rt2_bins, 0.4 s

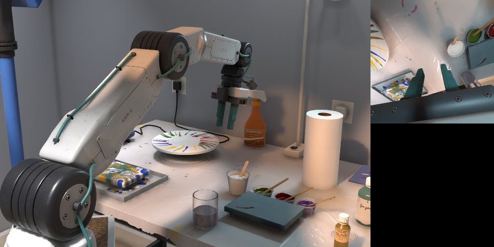R 698 578 195, -16 -12 -98, 57 -82 1, 36. Camera 368 -876 653, 13 95 -29, 99 -14 0

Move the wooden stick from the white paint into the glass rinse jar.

0 173 95 96 125 134 147 172
